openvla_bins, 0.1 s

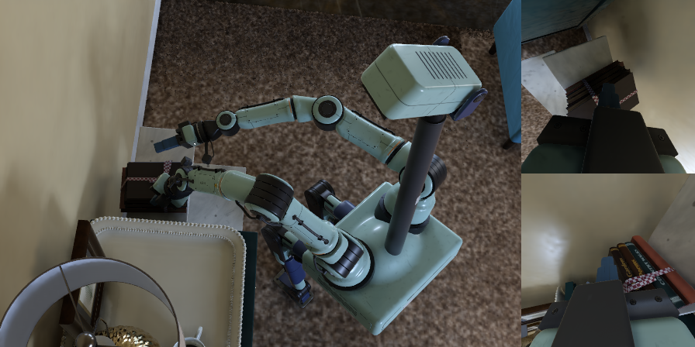R -308 -79 1781, -94 32 8, 11 9 99, 0. L -303 77 1699, -54 28 79, -72 -64 -26, 0. Camera 2258, 10 -42 -90

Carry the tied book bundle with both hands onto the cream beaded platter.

128 128 128 128 128 128 0 128 128 128 128 128 128 0
